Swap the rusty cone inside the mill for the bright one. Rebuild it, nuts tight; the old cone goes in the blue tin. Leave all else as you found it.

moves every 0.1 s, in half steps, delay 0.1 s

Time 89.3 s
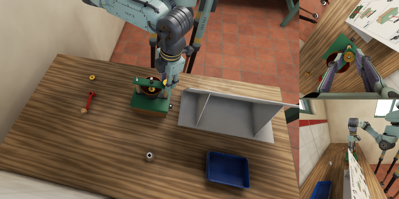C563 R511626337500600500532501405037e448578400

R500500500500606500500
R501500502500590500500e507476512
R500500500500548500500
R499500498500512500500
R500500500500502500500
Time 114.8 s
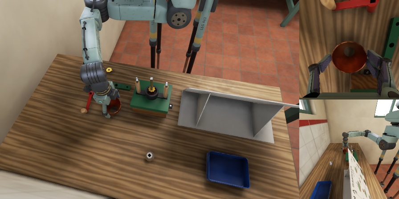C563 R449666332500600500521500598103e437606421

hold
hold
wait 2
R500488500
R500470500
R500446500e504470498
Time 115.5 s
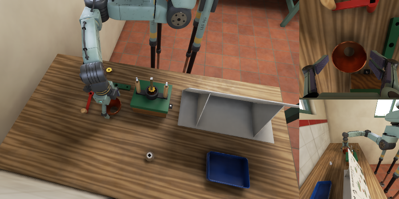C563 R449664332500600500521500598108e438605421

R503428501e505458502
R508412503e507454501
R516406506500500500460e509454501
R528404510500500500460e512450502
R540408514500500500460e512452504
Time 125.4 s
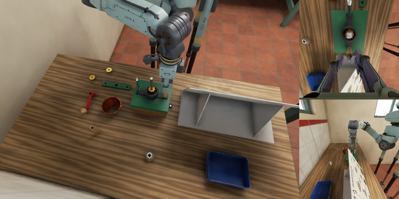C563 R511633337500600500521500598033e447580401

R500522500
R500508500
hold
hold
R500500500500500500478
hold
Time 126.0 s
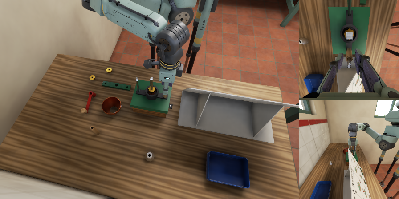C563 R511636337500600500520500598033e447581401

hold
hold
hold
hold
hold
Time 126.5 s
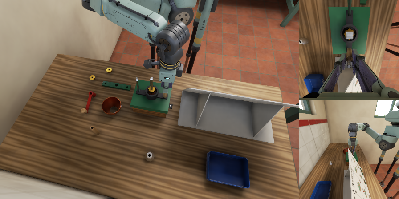C563 R511636337500600500520500598016e447581401

hold
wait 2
R500488500
R500472500
R500452500
R500440500e510474504
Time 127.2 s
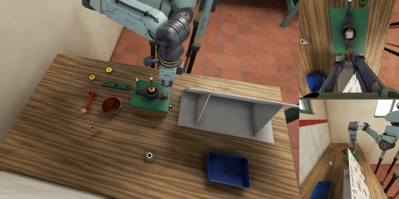C563 R511630337500600500521500598016e447580401

R500432500e513468505
R500434500e512472504
R500434500e513474501
R500434500e513474501
R500440500e513476499
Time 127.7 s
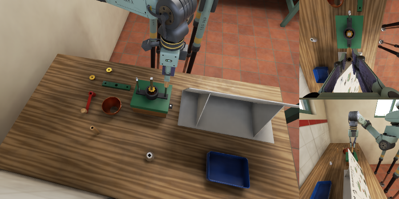C563 R511610337500600500520500598015e451572402

R499450498e512480497
R498474486e510488492
R495500472
R492532456
R492558445
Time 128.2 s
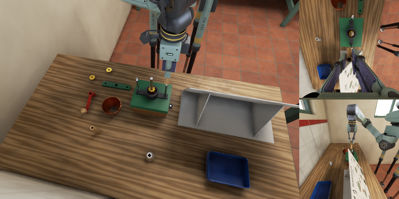C563 R510607331500600500520500598015e453570397

R490574439e499528461
R490580439e499530466
R491584441e498536464
R490584446e498540464
R490588446e498542464
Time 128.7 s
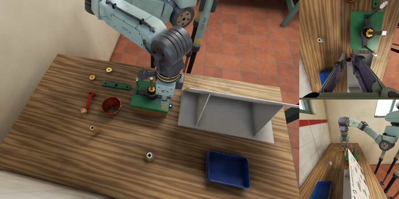C563 R507629315500600501520499598015e453580386

R492588449e501542465
R493586453e501542467
R494582459e501542471
R494572470e502536478
R496556480e499528487
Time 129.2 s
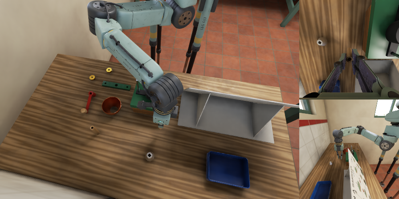C563 R505653303500600501520499598015e454591377

R498538490
R501522497
R500510500
hold
hold
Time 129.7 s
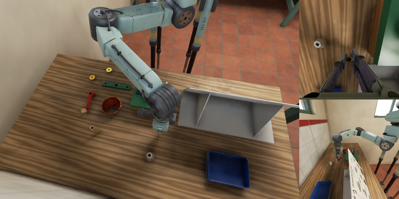C563 R505658302500600500520500598015e454594376

hold
R501504502
R501510502501500502500
R500510500
R500508500
R500506500
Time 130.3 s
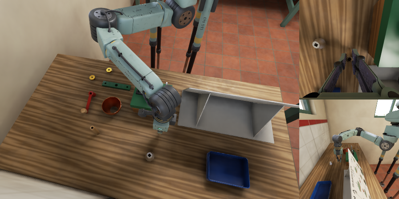C563 R505660302499600500520500598015e454595376

R500502500500500500517
hold
hold
hold
hold
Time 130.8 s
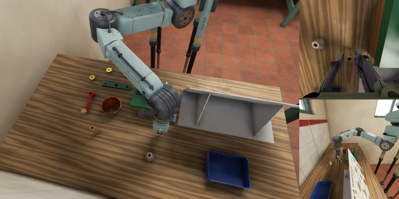C563 R505660302499600500520500598033e454595376

hold
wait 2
R500486500
R500466500
R499440503500504500500e507466506
R499418507500510500513e508456510
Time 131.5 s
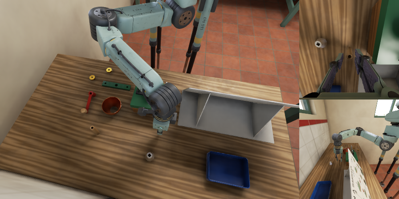C563 R505652302499600500522500598033e454591377

R496404517500514500500e506450519
R493400529502516499500e502450530
R489404546502516499500e497448545
R486416560500516500500e491454556
R483424574500518500500e480478560
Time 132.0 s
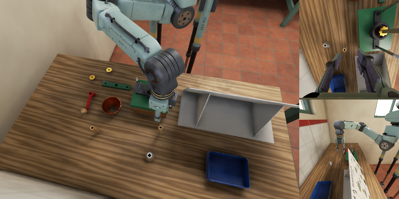C563 R502624314499600500537501593046e454577387

R480434582502520499500e473500561
R478450587502520499500e475498571
R479464591502518499500e479490580
R482482581502516499500
R484500565502516499500
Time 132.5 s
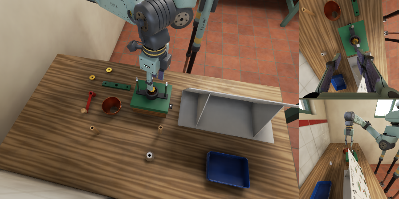C563 R497614335500600499551501586046e448576407

R489526537502512499500
R497546514502506499500e491516515
R500560504e491520504
R498568501e489526500
R500570500e488532498
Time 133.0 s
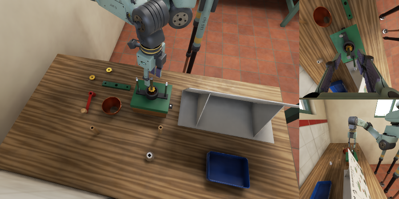C563 R496626340500600500556500583046e444581412

R500570500e489530500
R500562500
R500548500
R500536500
R500520500
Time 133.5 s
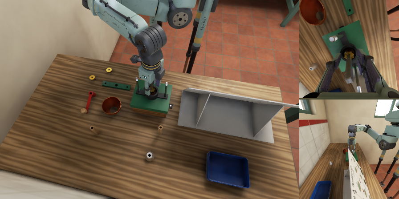C563 R496642340500600500556500583046e442588412

R500510500
hold
hold
R500498500500500500476
hold
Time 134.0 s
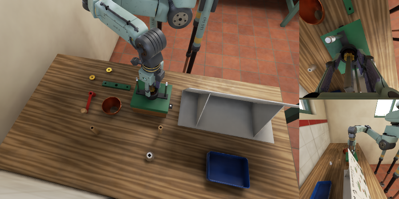C563 R496643340500600500556500583044e442589412

R500500500
hold
hold
hold
hold
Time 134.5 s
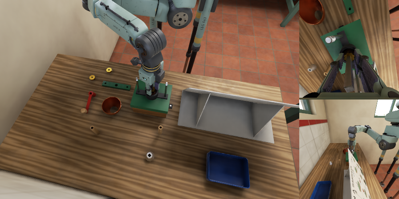C563 R496643340500600500556500583028e442589412

hold
R500486500
R500468500
R500450500e510472502
R500438500e512464504
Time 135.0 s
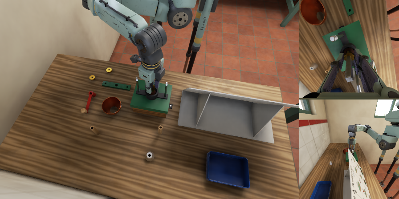C563 R496637340500600500556500583028e443586412

R500430500
R500430500
R500432500
R500432500e514468498
R497440503e513470505
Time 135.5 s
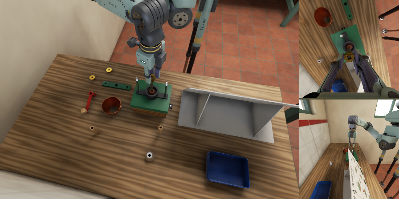C563 R496617340500600500556500583028e446578412

R489454511
R473484529
R456514544
R445540555e478542572
R442558559e482546586
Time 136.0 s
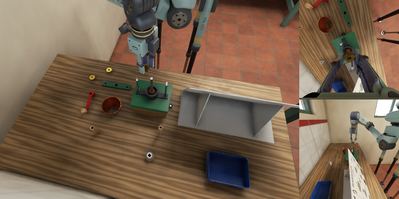C563 R487616349500600500556500583028e443581424

R443568561e496528599
R444570558e502528594
R448570556e503540585
R449572554e515524587
R448574552e518524586
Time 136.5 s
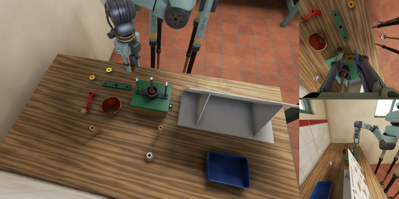C563 R472636365500600500556500583028e444591450

R450574551e516542574
R452578550e516554565
R454580550e520554563
R456578546e522550558
R459576543e523546549
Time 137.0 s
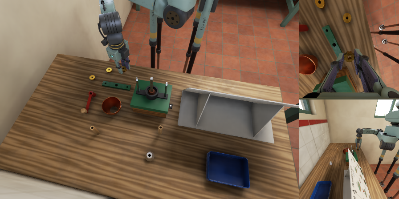C563 R459658379500600500556500583028e449605468

R470568532
R480554519
R489536511
R495522504
R500510500
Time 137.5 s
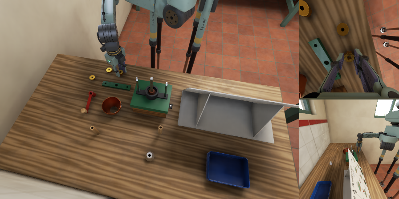C563 R454671384500600500556500583028e452613475

hold
R500500500
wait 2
R500504500
R500508500
R500508500
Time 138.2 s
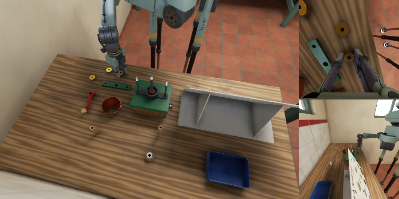C563 R454673384500600500556500583028e452613474

R500506500
R500504500
R500502500500502500517
hold
hold
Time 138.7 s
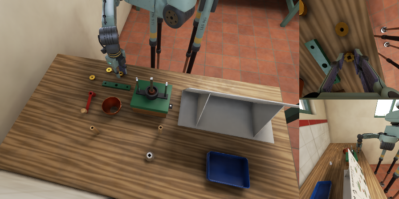C563 R454673384500600500557500582033e452614474

hold
hold
hold
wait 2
R500484500
R500464500500498500500
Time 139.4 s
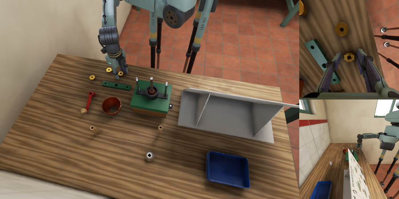C563 R454673384500600500557500582045e452613474

R505436496500494500500e498464494
R511414489500492500527e495450487
R519404479500490500500e489446474
R530402468502486499500e481448460
R539408458502486499500e478444448
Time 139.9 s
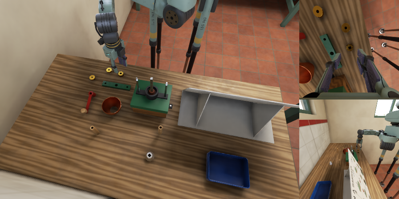C563 R457652381499600500551500586052e450601469

R546414450499488498500e480444437
R551420446499488498500e483444427
R556424442500486500500e485444422
R560430436500486500500e488444414
R565436432499488498500e493446410
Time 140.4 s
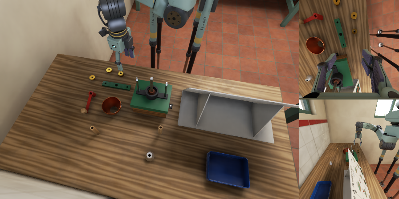C563 R470629367499600500540500592072e446585449

R567442431499488498500e500448407
R568448430499486498500e496472396
R568456430499486498500e494490388
R563470433500488500500
R553490445500488500500
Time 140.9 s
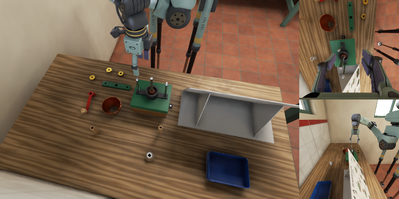C563 R489615348500600500528500596072e446576421

R541510459499488498500
R520536476497492499500e498510475
R505558491e491522495
R500568500e488528503
R500572500e488530503
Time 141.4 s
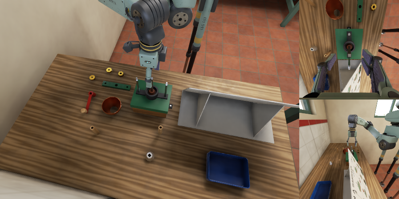C563 R496623340500600500521500598072e445579413

R500572500e487530501
R501570502e489530500
R499560503e491526499
R498550501e493522499
R500534500
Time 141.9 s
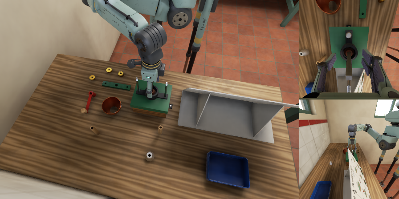C563 R496642340500600500521500598072e442587413

R500522500
R500510500
hold
R500500500
R500500500500500500475
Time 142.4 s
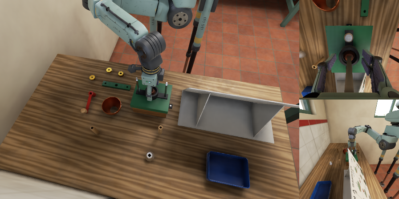C563 R496646340500600500521500598072e442588413

hold
hold
hold
hold
hold
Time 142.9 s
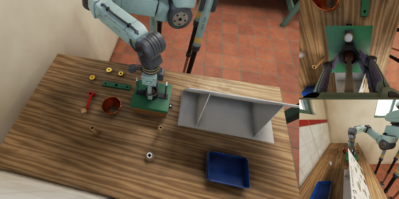C563 R496646340500600500521500598056e442588413

hold
hold
hold
hold
R500486500
R500470500
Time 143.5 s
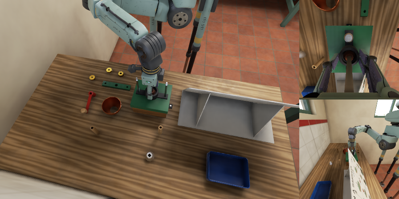C563 R496645340500600500521500598056e442588413

R500450500
R500434500e510470502
R500428500e512464504
R500430500e513468501
R500428500e513470499
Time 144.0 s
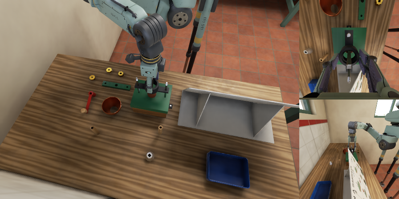C563 R496629340500600500521500598056e444581413

R500430500e513472499
R500430500e514470498
R500432500e514472496
R499434498e516470496
R496442495
